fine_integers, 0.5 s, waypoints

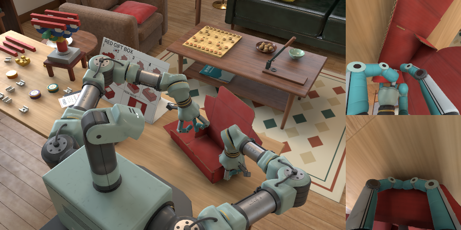R 541 -94 754, 15 -1 -99, -61 78 -10, 10, tips 0 -8 134, 5 3 134, -23 13 132. L 560 96 874, 21 -26 -94, 80 60 1, 9, tips 0 0 146, 16 -10 109, -16 -10 108. Base. Camera -249 -412 1806, 59 46 -67, 61 -79 0
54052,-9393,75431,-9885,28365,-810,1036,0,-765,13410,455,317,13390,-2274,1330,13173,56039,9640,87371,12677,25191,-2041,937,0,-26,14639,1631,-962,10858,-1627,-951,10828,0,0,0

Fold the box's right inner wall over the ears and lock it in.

54055,-9396,75391,-9881,28367,-805,0,0,-564,13110,55,217,13090,-2057,1212,13099,58160,14825,86858,7906,27958,-2377,933,0,28,14640,1637,-972,10851,-1623,-934,10893,2,0,-1
